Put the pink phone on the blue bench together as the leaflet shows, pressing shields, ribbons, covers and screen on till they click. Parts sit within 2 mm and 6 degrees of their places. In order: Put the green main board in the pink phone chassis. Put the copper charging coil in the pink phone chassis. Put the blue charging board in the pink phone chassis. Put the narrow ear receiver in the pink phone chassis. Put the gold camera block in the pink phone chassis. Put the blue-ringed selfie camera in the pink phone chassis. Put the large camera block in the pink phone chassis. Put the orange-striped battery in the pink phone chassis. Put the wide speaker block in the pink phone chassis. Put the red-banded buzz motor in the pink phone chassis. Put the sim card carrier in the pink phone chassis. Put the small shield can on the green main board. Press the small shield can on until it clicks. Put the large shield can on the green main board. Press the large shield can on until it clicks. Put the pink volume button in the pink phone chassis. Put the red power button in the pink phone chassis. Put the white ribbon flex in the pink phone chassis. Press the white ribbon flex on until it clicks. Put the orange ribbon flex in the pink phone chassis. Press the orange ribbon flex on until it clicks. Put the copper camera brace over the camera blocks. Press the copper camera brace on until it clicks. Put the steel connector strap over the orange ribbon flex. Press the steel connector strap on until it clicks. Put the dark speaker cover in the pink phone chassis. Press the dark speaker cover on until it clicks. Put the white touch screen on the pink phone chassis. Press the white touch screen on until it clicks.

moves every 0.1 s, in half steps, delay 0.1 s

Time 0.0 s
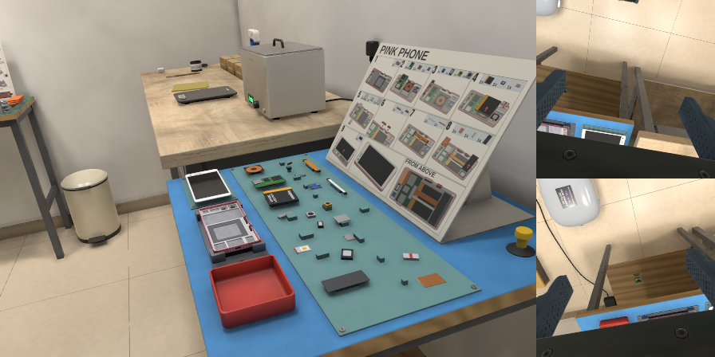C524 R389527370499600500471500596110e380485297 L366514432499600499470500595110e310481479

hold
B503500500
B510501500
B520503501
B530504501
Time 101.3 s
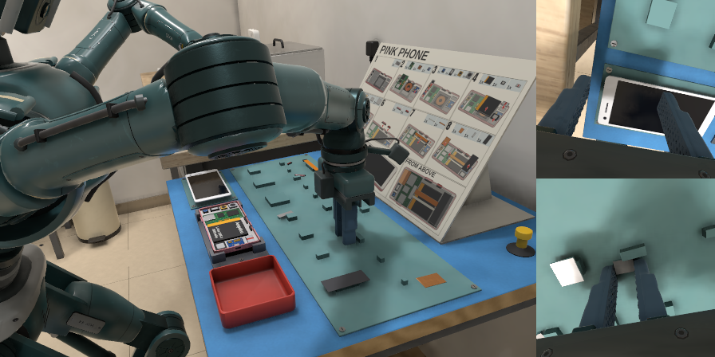C524 R523594401499600501525501403018e490518337 L465579479500600500531500405066e414500529

hold
R500500500500500500496
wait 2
R500490500
R500478500
R500470500
R496470500
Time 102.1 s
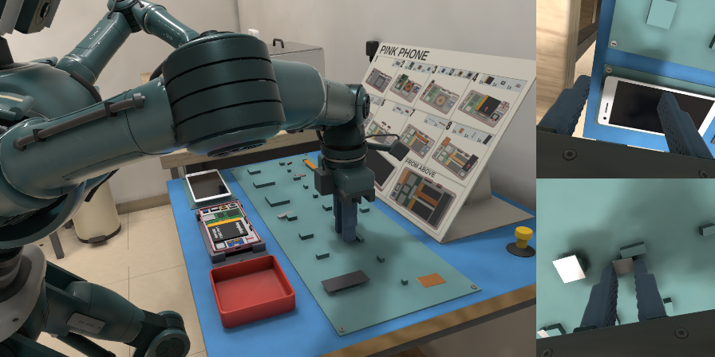C524 R523592401500600501525501403017e489517337 L465579479500600500531500405066e414500529

R482470506
R462470514
R438472525500498500500
R416476535500496500500
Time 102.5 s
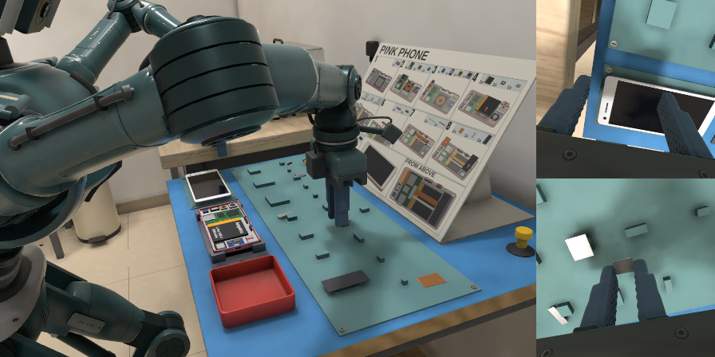C524 R519585402500600500525501403017e488514336 L465579479500600500531500405066e414500529

R406486537500496502500
R406494537500496502500e494474518
R406498537500496502500
R404502537500496500500
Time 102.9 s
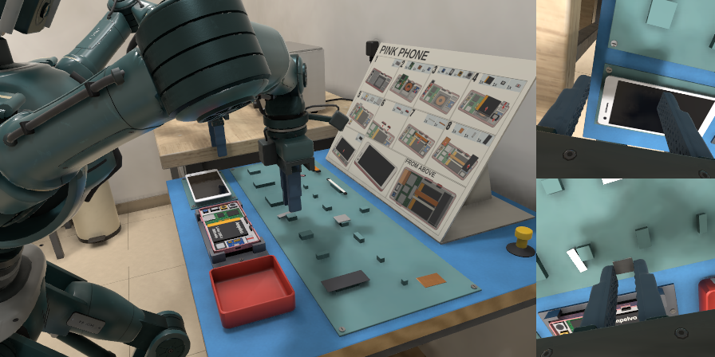C524 R500582410500600500528500404017e486509338 L465579479500600500531500405066e414500529

R404508537500496500500
R408514537500496502500
R416518533500496502500
R432518527
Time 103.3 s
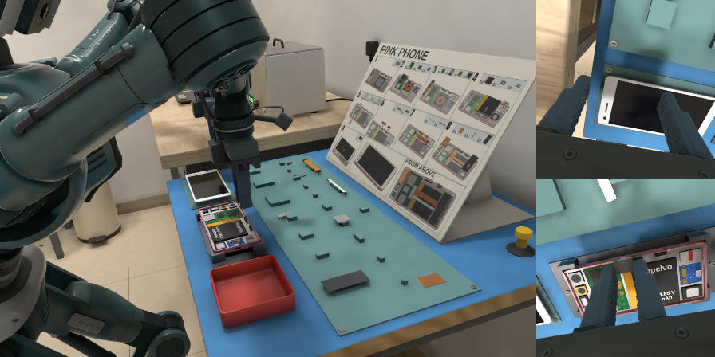C524 R477584419500600499531499405017e487504350 L465579479500600500531500405066e414500529

R454514518
R472510510500498502500e498492522
R488506504e498494510
hold
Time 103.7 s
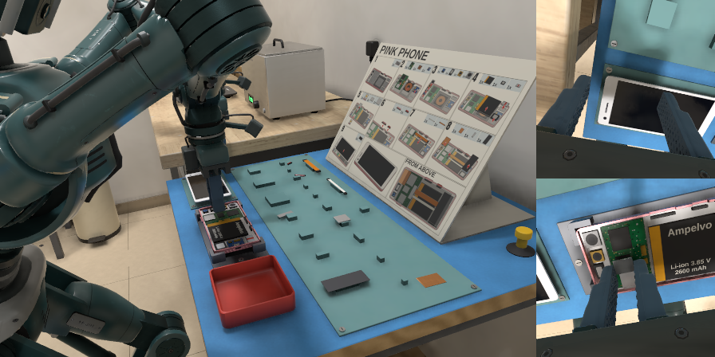C524 R468587422499600499532499405017e487503355 L465579479500600500531500405066e414500529

hold
hold
R500508500
R500514500500502500500
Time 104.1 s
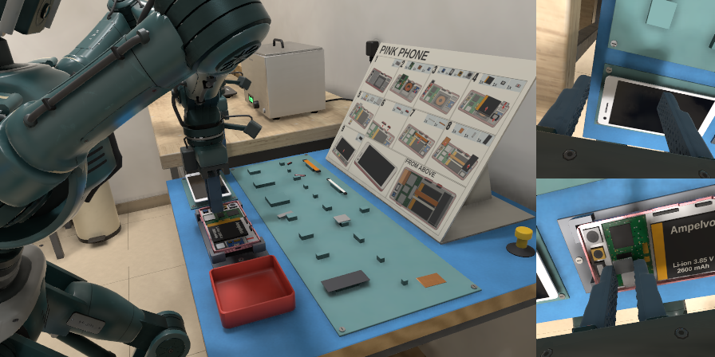C524 R468587422499600499533500405017e487503356 L465579479500600500531500405066e414500529

R500514500500504500500
R500510500
R500506500
hold
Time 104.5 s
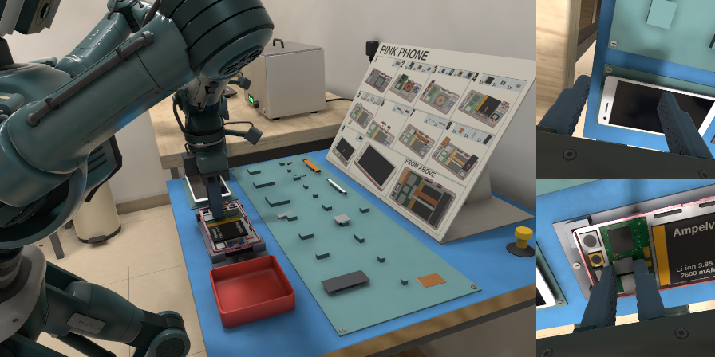C524 R468590422499600499531500405017e488504357 L465579479500600500531500405066e414500529

R502502498
hold
R500500500
hold
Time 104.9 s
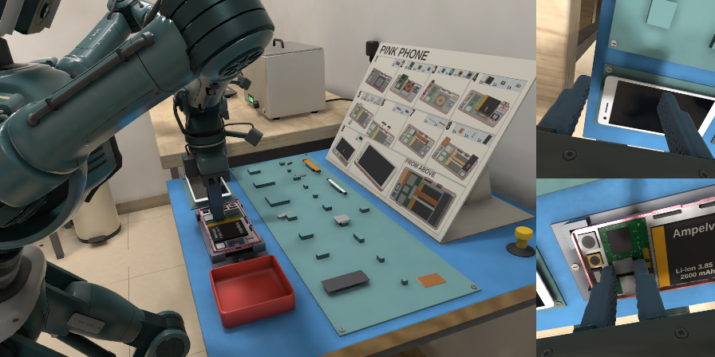C524 R468590422499600499531500405017e488504356 L465579479500600500531500405066e414500529

R500500500500500500510
R500500500500500500505
hold
R500496502
